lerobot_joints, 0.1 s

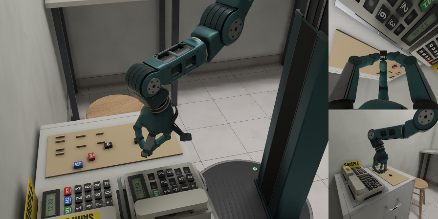R joints -39 27 57 1 -111 24, 427 236 83, 29 -8 -95, 91 33 25, 12, tips 0 -17 152, 15 9 152, -8 5 149. Torso joints 756. Base. Camera 411 914 696, -4 -81 -58, -100 5 0
{"j1.pos": -39.0, "j2.pos": 27.0, "j3.pos": 57.2, "j4.pos": 0.7, "j5.pos": -111.2, "j6.pos": 23.8, "grip.pos": 8, "thumb_x.pos": 0.0, "thumb_y.pos": -16.6, "thumb_z.pos": 152.2, "index_x.pos": 14.8, "index_y.pos": 8.6, "index_z.pos": 152.5, "middle_x.pos": -8.0, "middle_y.pos": 4.6, "middle_z.pos": 149.0, "t1.pos": 755.5, "forward.pos": 0.0, "left.pos": 0.0, "turn_left.pos": 0.0}

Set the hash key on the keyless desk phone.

{"j1.pos": -42.2, "j2.pos": 27.4, "j3.pos": 55.8, "j4.pos": 11.2, "j5.pos": -111.2, "j6.pos": 43.8, "grip.pos": 0, "thumb_x.pos": 0.0, "thumb_y.pos": -11.8, "thumb_z.pos": 150.1, "index_x.pos": 8.4, "index_y.pos": 4.6, "index_z.pos": 149.6, "middle_x.pos": -7.7, "middle_y.pos": 4.6, "middle_z.pos": 149.0, "t1.pos": 755.5, "forward.pos": 0.0, "left.pos": 0.0, "turn_left.pos": 0.0}
